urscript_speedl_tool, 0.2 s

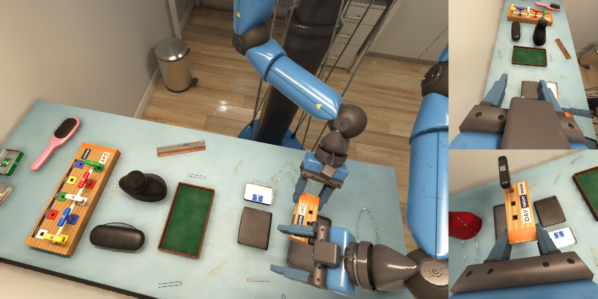R 226 580 147, -21 79 -57, -94 0 34, 50. L 121 481 25, -72 67 19, 29 3 96, 65. Base. Camera 729, 1 89 45, 100 -1 0

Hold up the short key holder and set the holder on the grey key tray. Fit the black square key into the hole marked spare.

speedl(in_tool([-0.019, -0.190, 0.097, 0.05, 0.01, -0.06]), a=5) # right
rq_move(147) # right
speedl(in_tool([0.000, 0.000, 0.000, 0.00, 0.00, 0.00]), a=5) # left
rq_move(79) # left
set_base([0.000, 0.000, 0.00])
